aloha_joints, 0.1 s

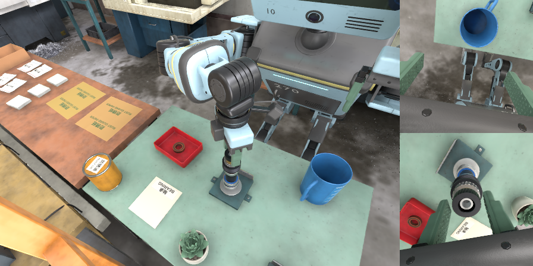R joints 144 15 -81 83 -77 104 -70, 548 -40 194, 0 0 -100, 64 77 0, 45. L joints 159 44 -70 114 129 -115 82, 384 199 306, 0 0 -100, 0 -100 0, 110. Torso joints 194. Base. Camera 823 114 625, -49 -45 -74, -59 80 -9
[2.776, 0.773, -1.227, 1.985, 2.251, -2.007, 1.437, 1.00, 2.516, 0.261, -1.408, 1.445, -1.349, 1.821, -1.217, 0.41, 0.194, 0.000, 0.000, 0.000]

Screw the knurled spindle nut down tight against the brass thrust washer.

[2.782, 0.771, -1.225, 1.980, 2.255, -2.012, 1.437, 1.00, 2.539, 0.263, -1.430, 1.442, -1.327, 1.808, -1.597, 0.41, 0.191, 0.000, 0.000, 0.000]
